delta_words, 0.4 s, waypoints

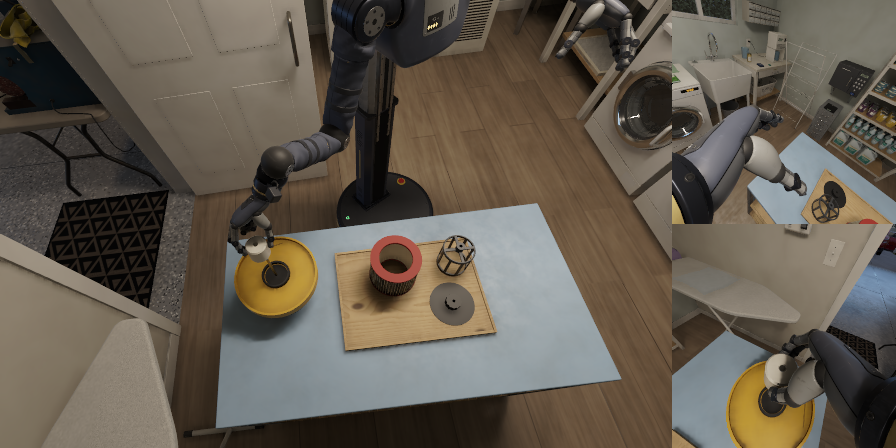R -246 747 369, 10 89 -44, -97 0 -24, 49, tips 15 14 125, 24 77 125, 6 78 125, -10 41 63, -21 39 57. L 509 482 657, -29 65 -70, -90 5 43, 96, tips 15 12 123, 21 -106 124, 4 -106 125, -13 -107 122, -28 -104 102. Base. Camera 1863, -6 87 49, 100 6 0

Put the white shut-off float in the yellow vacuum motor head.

R right 5 down 17 away 3 close 15t501504500i500497499m500499501r500500500l500500500 L right 1 B500500500
